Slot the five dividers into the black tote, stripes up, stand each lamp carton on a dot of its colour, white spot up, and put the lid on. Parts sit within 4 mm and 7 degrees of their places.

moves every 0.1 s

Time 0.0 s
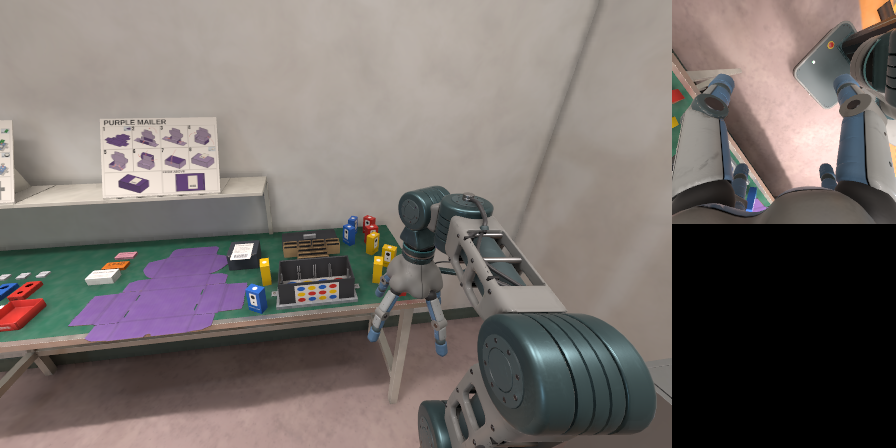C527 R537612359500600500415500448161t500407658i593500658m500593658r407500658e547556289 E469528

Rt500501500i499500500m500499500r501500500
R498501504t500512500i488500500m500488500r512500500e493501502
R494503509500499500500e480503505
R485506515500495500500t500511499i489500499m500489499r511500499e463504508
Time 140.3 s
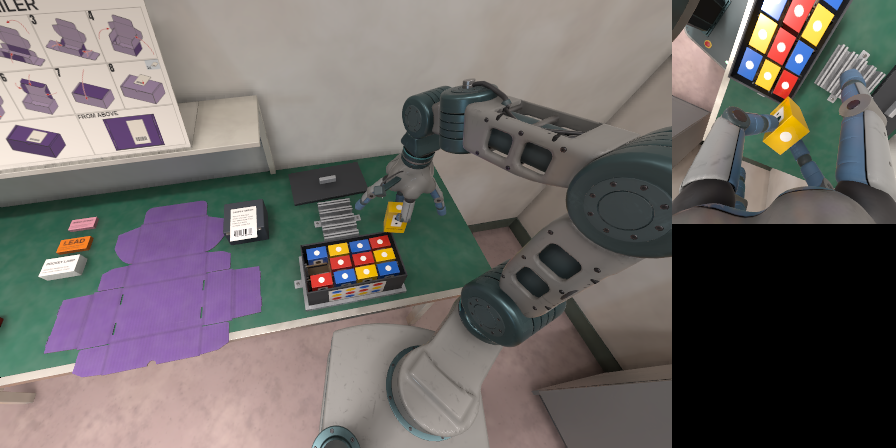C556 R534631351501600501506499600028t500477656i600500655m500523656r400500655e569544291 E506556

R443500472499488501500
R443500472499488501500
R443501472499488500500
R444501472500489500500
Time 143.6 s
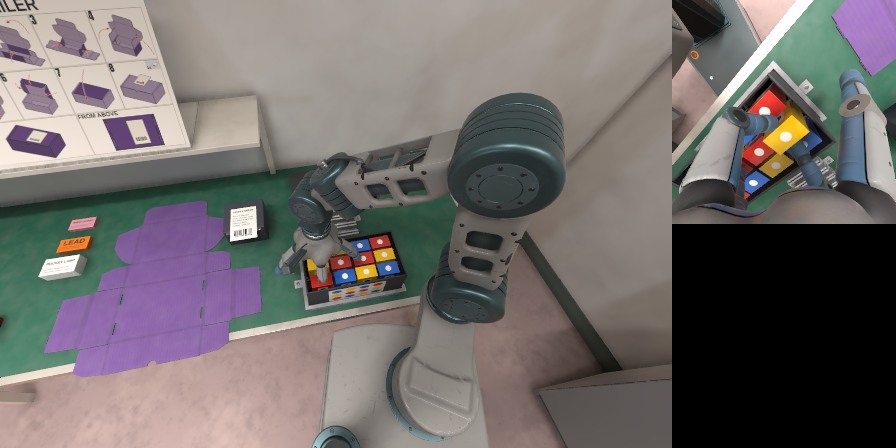C556 R487655327498600500480500598028t500477656i600500655m500523656r400500655e541546304 E506556

Rt500502499m500496498
R500499500t500499500m500501500
R500498500t500497500m500503500
R500497501t500496500m500504500
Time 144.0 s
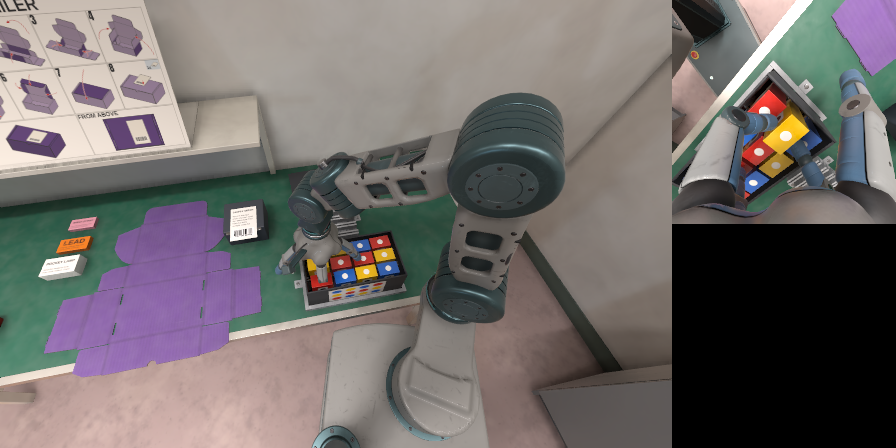C556 R487655327498600500480500598032t500475657i600500655m500525657r400500655e541546304 E506556

R500491504
R500486511t500497500i511500493m500503500r489500493
R501487529t500498501i517500489m500503501r483500489
R502491548t500498501i517500488r482500488
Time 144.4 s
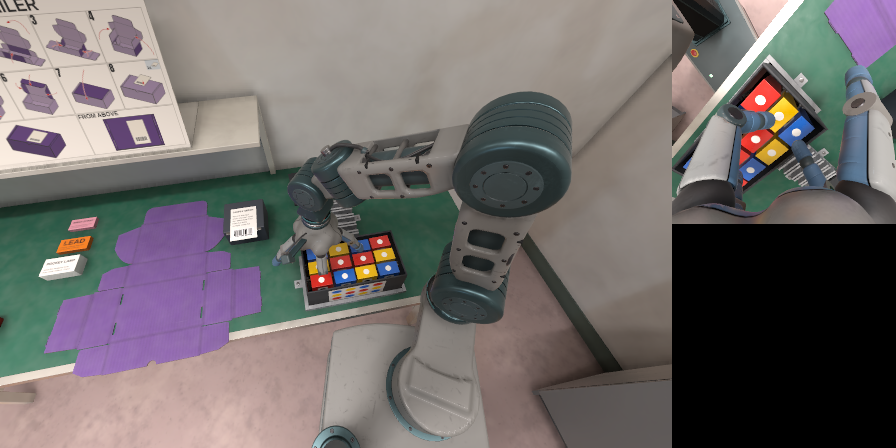C556 R487650333498600500480500598039t500471657i609500650m500529657r392500650e542546305 E506556

R502496560500499499500t500498501i513500490m500502501r486500490
R502499563i509500493r491500493
R502501564
R502503564501499500500i503500497m500501500r497500497
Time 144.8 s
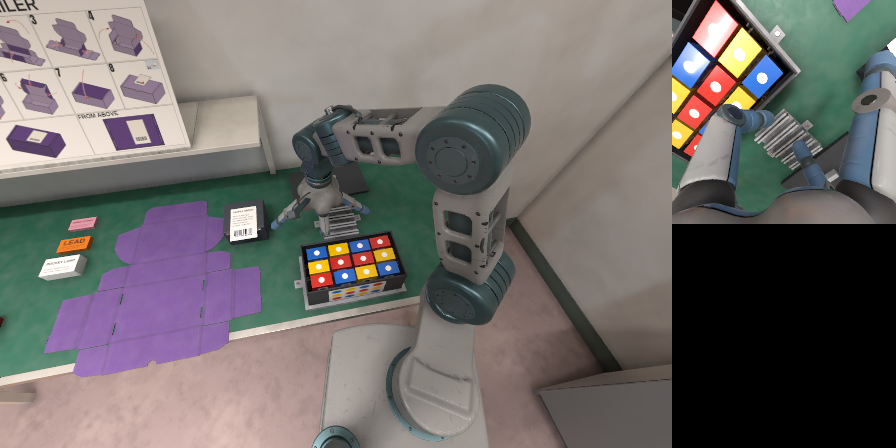C556 R488649359499600499479501598043t500469658i623500639m500531658r378500640e536550316 E506556

R502504565
R502505564501499500500
R502507564501499500500
R501509563501499500500
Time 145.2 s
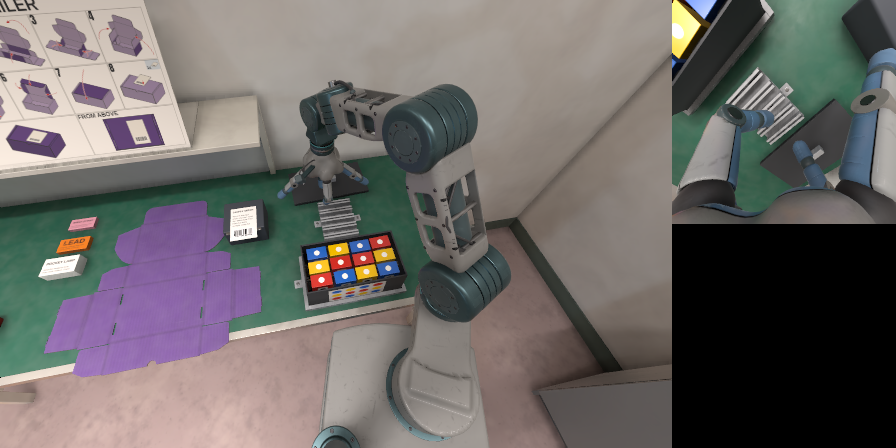C556 R489651386499600499477501597044t500469658i624500638m500531658r376500638e529559333 E506556

R501513562501499499500e485537540
R501517560e485540538
R501521552502499500500
R500524542
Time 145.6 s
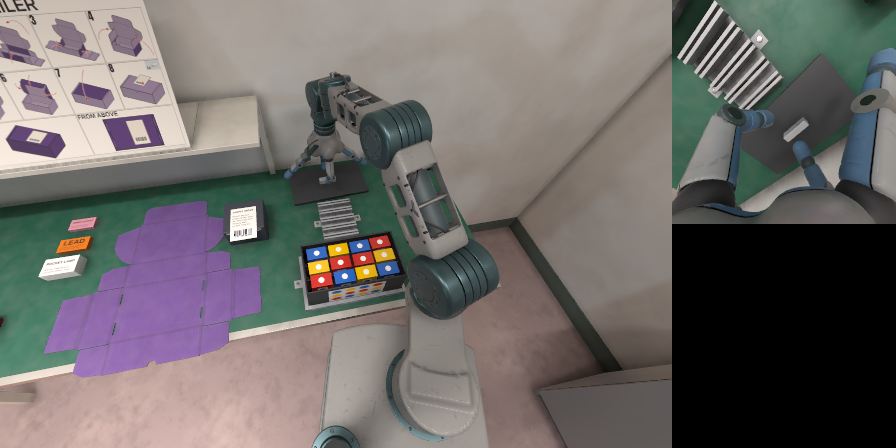C556 R490658411500600499476501597044t500469658i624500638m500531658r376500638e522576349 E506556

R499526528
R499525517
R499519508
R499512503
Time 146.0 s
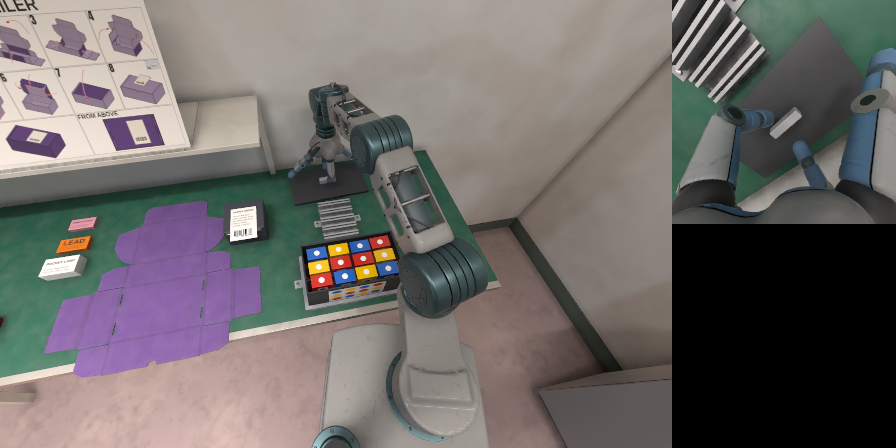C556 R490668419500600499475501597044t500469658i624500638m500531658r376500638e519586356 E506556

R499506501
hold
R499500500
hold
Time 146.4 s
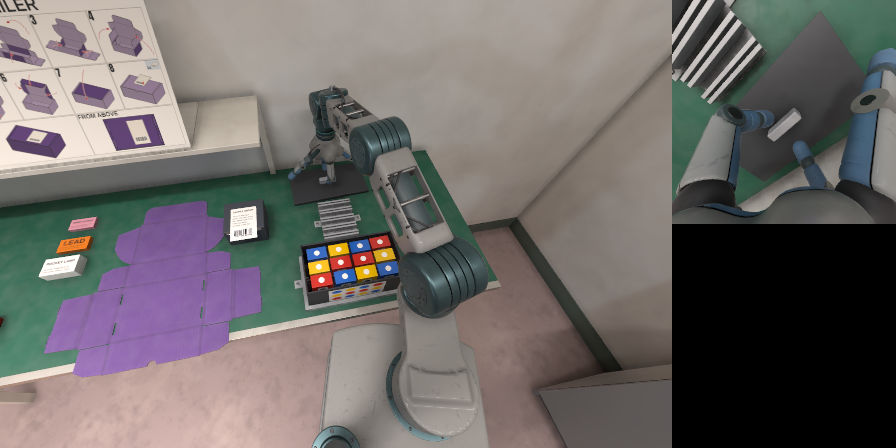C556 R490670420500600500475500597044t500469658i624500638m500531658r376500638e519587356 E506556

hold
hold
R500509500t500505500m500495500
R500518500
R500517500t500506500m500495500
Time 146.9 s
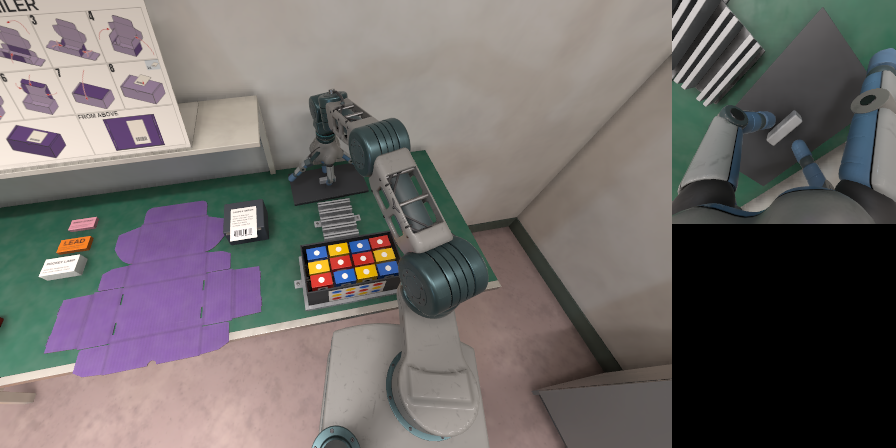C556 R490673420500600500475500597037t500473658i624500638m500528658r376500638e519588357 E506556

R500509500t500506500m500495500
R500503500t500506500m500495500
Rt500506500m500495500
Rt500506500m500495500
